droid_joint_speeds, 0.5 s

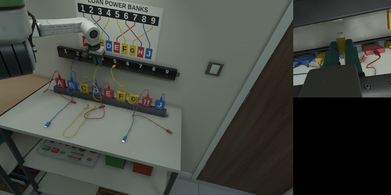R joints -53 82 88 89 -69 -76 -38, 912 59 1110, 34 1 -94, 2 -100 0, 15. Torso joints 580. Base. Camera 53 -379 1549, 81 10 -58, 21 -97 13

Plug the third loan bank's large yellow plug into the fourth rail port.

[0.07, 0.01, 0.00, -0.14, -0.05, 0.05, 0.10, 1.00, 0.001, 0.000, 0.000, 0.000]
